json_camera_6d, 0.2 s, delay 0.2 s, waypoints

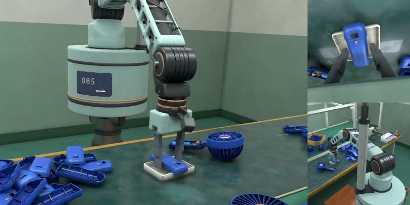R 33 142 770, -5 97 23, -81 9 -58, 49. Camera 1077, 5 -97 -22
{"arm": {"position": [0.033, 0.142, 0.770], "rotation": [0.585, 0.212, -0.783, -0.810, 0.093, -0.579], "gripper": 0.049}}

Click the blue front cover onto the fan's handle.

{"arm": {"position": [0.033, 0.142, 0.772], "rotation": [0.586, 0.207, -0.784, -0.809, 0.091, -0.581], "gripper": 0.035}}
